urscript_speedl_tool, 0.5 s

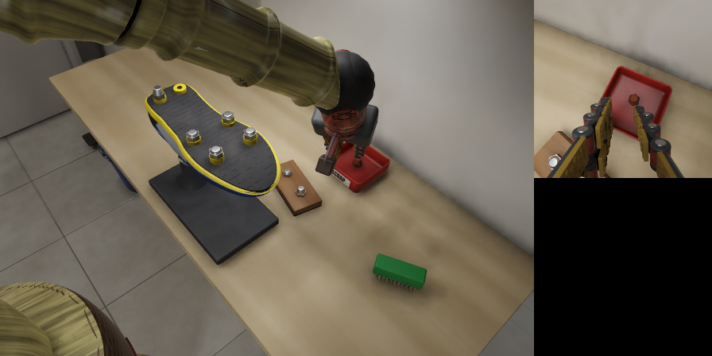R 149 547 556, 21 86 47, 92 -1 -40, 27. Camera 632, 0 75 66, 100 1 0

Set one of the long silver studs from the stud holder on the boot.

speedl(in_tool([-0.080, -0.055, -0.061, 0.48, -0.01, -0.82]), a=5)
rq_move(203)
